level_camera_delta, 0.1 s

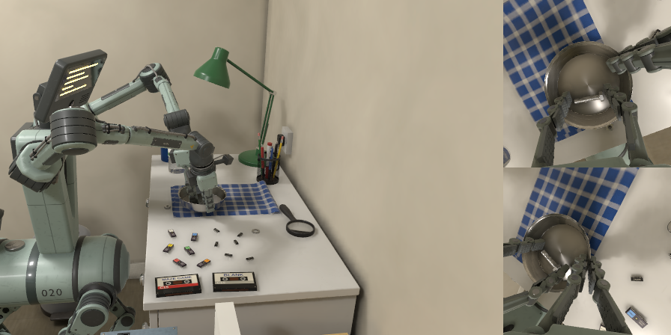R -97 601 1233, 8 91 41, 40 35 -85, 4. L -140 597 1303, 24 97 2, -8 4 -100, 65. Camera 641, 2 36 93, 100 -5 0

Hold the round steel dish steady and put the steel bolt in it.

R500499500501500500496 L500500500500500500506
